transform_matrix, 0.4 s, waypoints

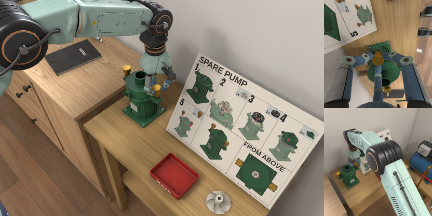R 612 74 957, -1 0 -100, -86 51 1, 26, tips 0 -21 146, 18 11 146, -18 11 146. Camera 274 -511 1625, 34 56 -75, 84 -54 -2
matrix: -0.515 -0.857 -0.006 0.612 -0.857 0.515 0.002 0.074 0.001 0.006 -1.000 0.957; gripper: 0.026; thumb: 0.000 -0.021 0.146; index: 0.018 0.011 0.146; middle: -0.018 0.011 0.146

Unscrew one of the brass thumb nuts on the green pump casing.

matrix: -0.515 -0.857 -0.006 0.612 -0.857 0.515 0.001 0.074 0.002 0.005 -1.000 0.958; gripper: 0.033; thumb: 0.000 -0.025 0.146; index: 0.020 0.012 0.146; middle: -0.021 0.013 0.146
